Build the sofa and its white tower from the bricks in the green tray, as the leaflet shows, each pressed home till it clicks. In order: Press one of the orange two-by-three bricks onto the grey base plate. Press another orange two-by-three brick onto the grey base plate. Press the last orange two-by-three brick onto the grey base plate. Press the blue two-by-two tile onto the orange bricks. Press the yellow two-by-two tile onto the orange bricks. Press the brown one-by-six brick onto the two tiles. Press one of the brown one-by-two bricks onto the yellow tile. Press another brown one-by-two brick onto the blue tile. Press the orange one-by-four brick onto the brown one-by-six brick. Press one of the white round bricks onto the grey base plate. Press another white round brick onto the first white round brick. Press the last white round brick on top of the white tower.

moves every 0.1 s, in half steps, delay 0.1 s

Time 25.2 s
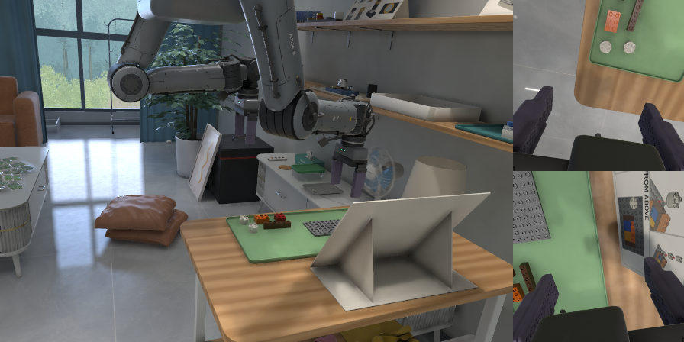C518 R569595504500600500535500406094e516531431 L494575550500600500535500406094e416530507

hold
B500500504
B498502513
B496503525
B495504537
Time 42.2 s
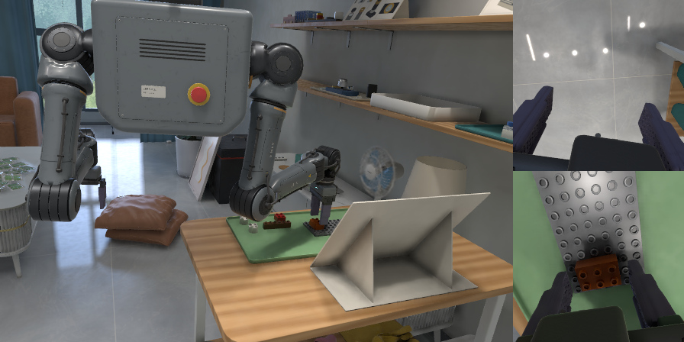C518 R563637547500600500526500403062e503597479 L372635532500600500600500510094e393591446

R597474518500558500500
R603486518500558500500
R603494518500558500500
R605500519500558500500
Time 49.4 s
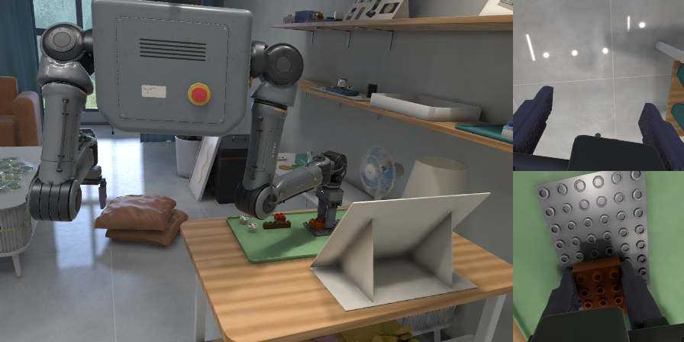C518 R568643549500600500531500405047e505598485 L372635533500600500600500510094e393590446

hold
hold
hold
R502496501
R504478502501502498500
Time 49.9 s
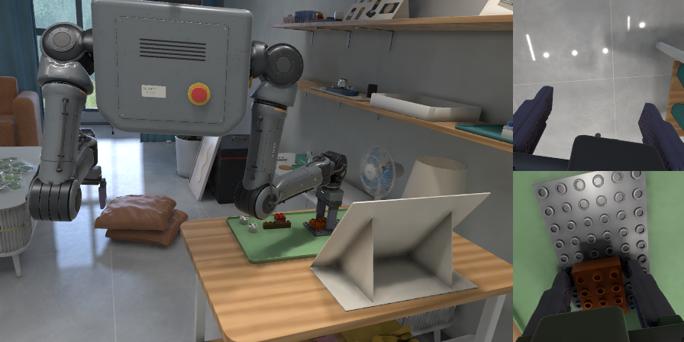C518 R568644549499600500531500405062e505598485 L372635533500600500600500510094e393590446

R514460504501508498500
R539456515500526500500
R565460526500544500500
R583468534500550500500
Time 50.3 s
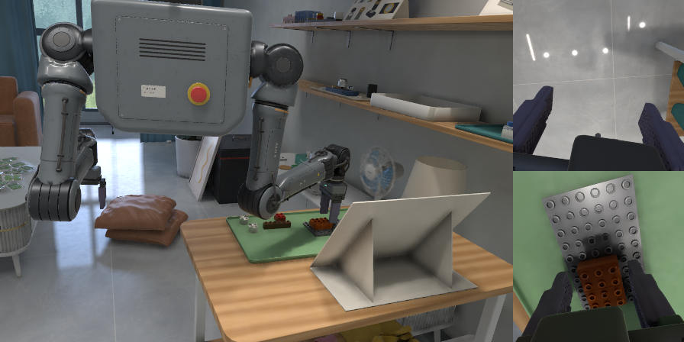C518 R574636551500600500518500402062e514598490 L372635532500600500600500510094e393590446

R593480536500552500500
R595488537500552500500
R595494537500552500500
R595498537501552498500
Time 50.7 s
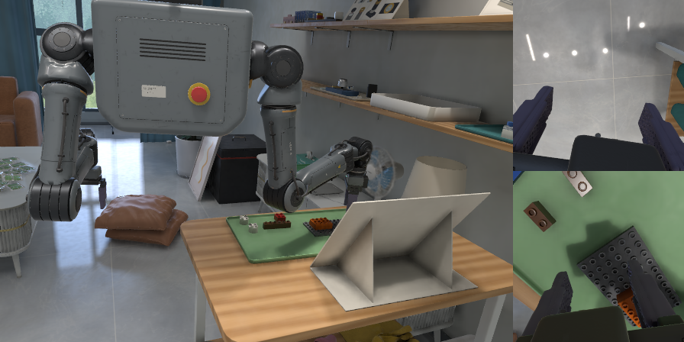C518 R592632558500600500482500402062e527597499 L372635533500600500600500510094e393590446

R595500537499552497500
R593502538500552500500
R594506539501550498500
R593510538501550498500
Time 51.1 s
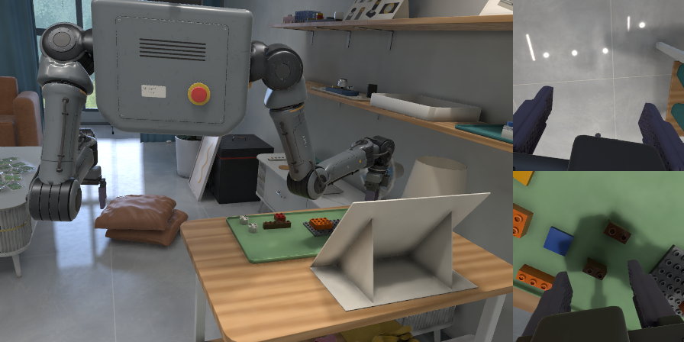C518 R616632568499600500441499420062e548588516 L372635533500600500600500510094e393590446

R591512537501552498500
R582514533501552498500
R567516527499550497500
R543520516499540497500
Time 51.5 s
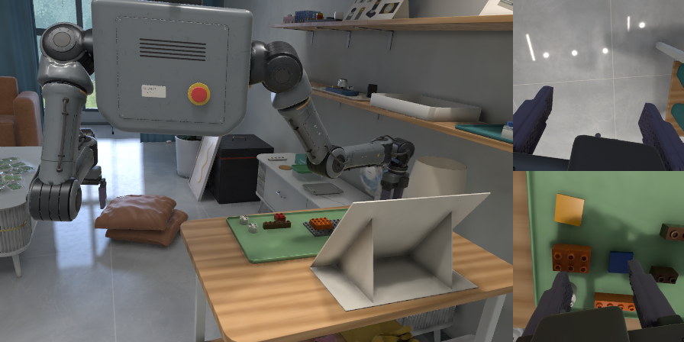C518 R635634575499600500414499449062e561574529 L372635533500600500600500510094e393590446

R520520509501528498500
R505514504501514498500
hold
hold
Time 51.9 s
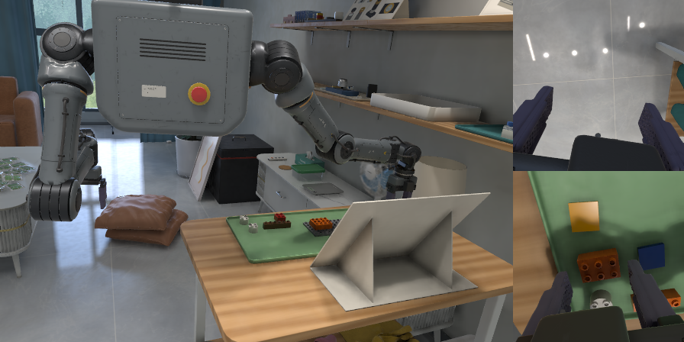C518 R639638577500600500406500466062e564570533 L372635533500600500600500510094e393590446

hold
R499518502
R498534504
R497534501
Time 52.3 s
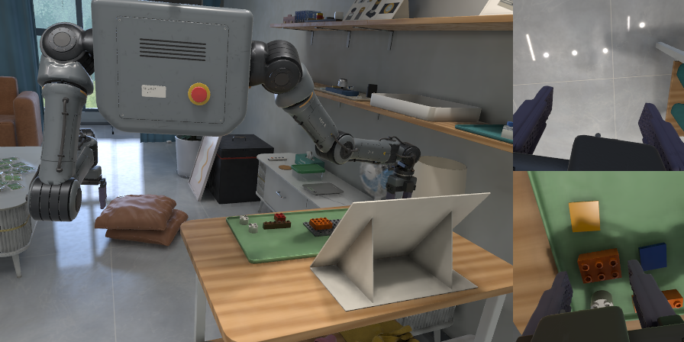C518 R639639577500600500406500466062e564570533 L372635533500600500600500510094e393590446

R500524500
R500514500
hold
hold
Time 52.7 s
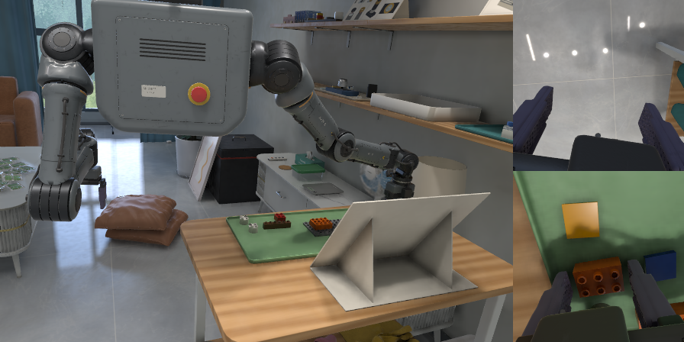C518 R639645577500600500406500466062e564569534 L372635533500600500600500510094e393590446

hold
R500500500500500500460
R500500500500500500460
R500500500500500500460
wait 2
R500500500500500500460
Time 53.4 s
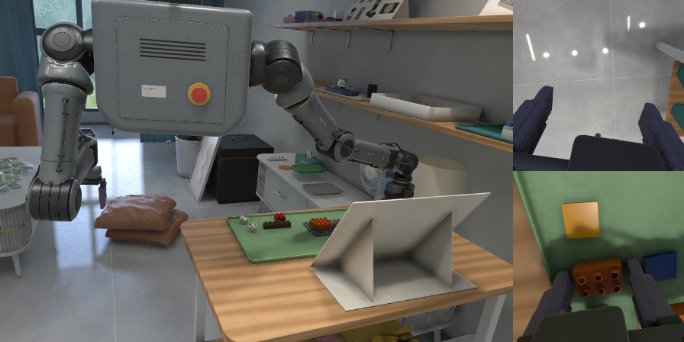C518 R639645577500600500406500465048e564569534 L372635533500600500600500510094e393590446

R500500500500500500490
R500500500500500500490
R498496499500500500490
R491482496500498500500
R477470492500492500500
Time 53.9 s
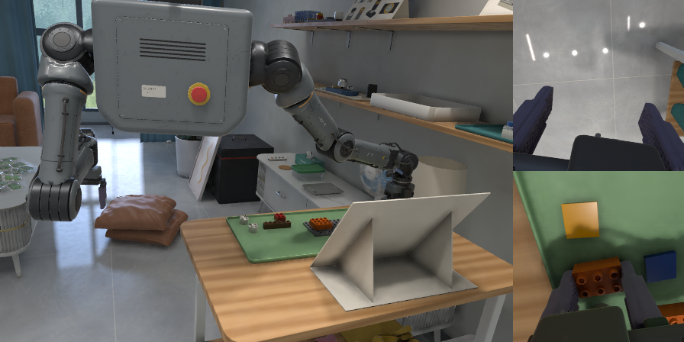C518 R639645577500600500406500465047e564569534 L372635533500600500600500510094e393590446

R451468481500470500500
R428472471499450502500
R412480462499440502500
R406484459499438502500
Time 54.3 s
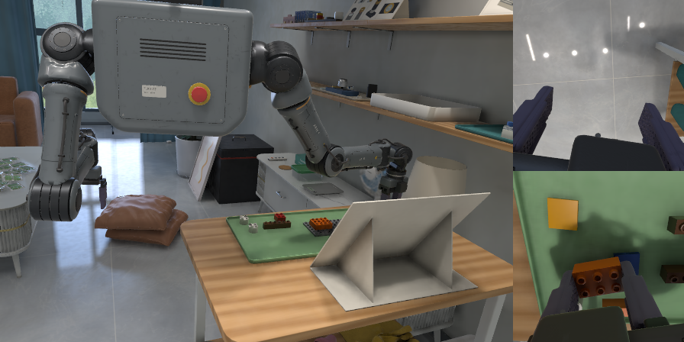C518 R627637572501600500419501442047e551585520 L372635533500600500600500510094e393590446

R405486459499440502500
R406490461499440502500e427544436
R406494461497438501500
R404494461497438501500
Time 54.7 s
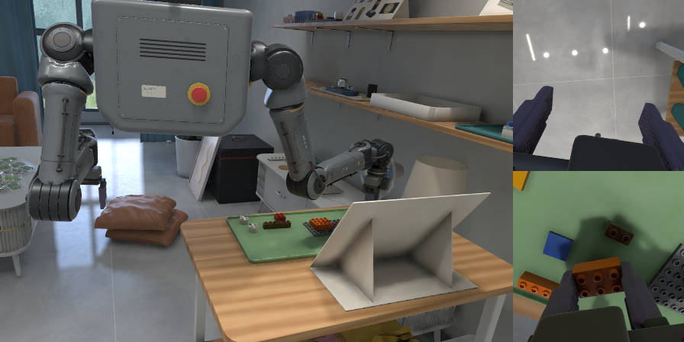C518 R606634564501600500454501411047e535595505 L372635533500600500600500510094e393591446

R406496461499440502500
R407500462499440502500
R417504466499438502500
R432510471500440500500
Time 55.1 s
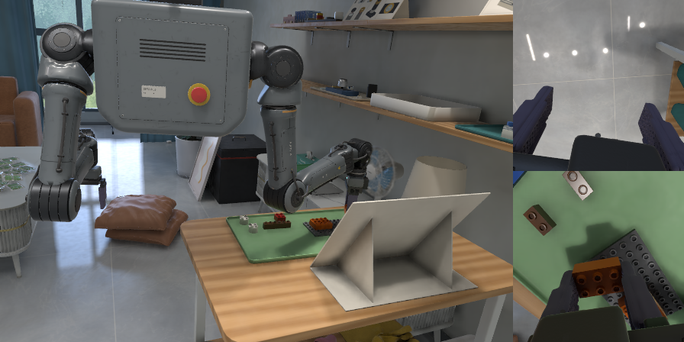C518 R585633555501600500499500400047e519599494 L372635533500600500600500510094e393591446

R456514481500452500500
R478516490499468502500
R492510499500484500500
R497504501500494500500
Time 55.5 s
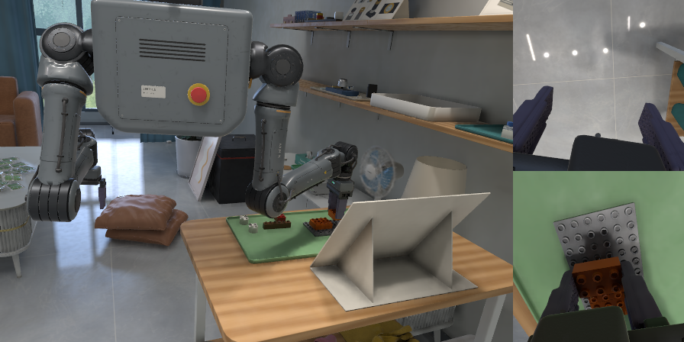C518 R577636552500600500530500405047e512599490 L372635533500600500600500510094e393591446

hold
R500500500
R500500500
R500510500
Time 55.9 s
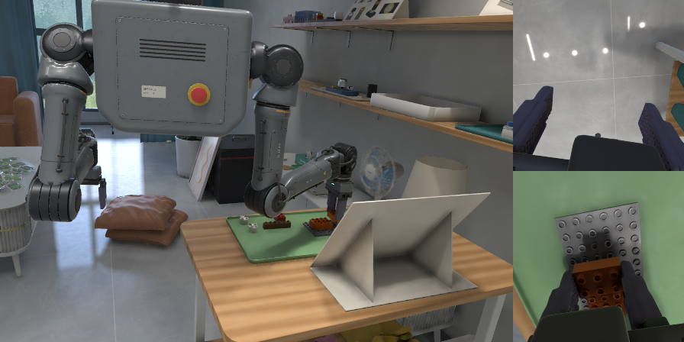C518 R577636552500600500532500405047e512599490 L372635533500600500600500510094e393591446

R498522499
R496524498
R496520498
R498514499
